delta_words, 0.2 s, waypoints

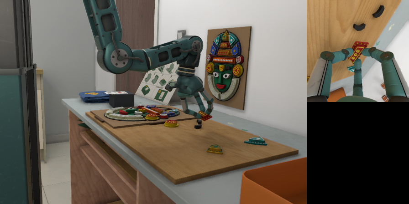R 184 209 965, 50 83 25, 78 -56 28, 23, tips 0 -21 153, 17 10 152, -16 9 152. Base. Camera 302, 1 18 98, 100 -3 0

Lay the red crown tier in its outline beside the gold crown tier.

R left 15 away 34 tipnear 9 ccw 20 tipright 4 close 15t500507497i496496498m504495497 B500500500
